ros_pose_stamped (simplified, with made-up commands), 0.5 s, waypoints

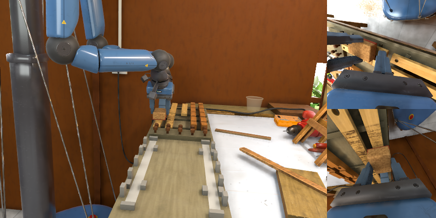R 379 -47 81, 9 41 -91, -98 22 0, 50. L 395 18 65, -10 -45 -89, 19 87 -46, 0. Base. Camera 241 -1127 349, 13 96 -24, 99 -13 4
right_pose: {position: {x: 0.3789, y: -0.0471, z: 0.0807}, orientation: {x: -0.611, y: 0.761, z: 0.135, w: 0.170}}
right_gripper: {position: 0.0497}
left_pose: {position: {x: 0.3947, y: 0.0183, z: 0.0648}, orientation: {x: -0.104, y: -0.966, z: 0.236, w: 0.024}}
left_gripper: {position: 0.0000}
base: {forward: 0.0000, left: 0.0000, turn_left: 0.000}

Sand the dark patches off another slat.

right_pose: {position: {x: 0.3675, y: -0.0975, z: 0.0754}, orientation: {x: -0.612, y: 0.761, z: 0.133, w: 0.168}}
right_gripper: {position: 0.0404}
left_pose: {position: {x: 0.3947, y: 0.0182, z: 0.0616}, orientation: {x: -0.103, y: -0.967, z: 0.232, w: 0.024}}
base: {forward: 0.0002, left: 0.0002, turn_left: 0.000}
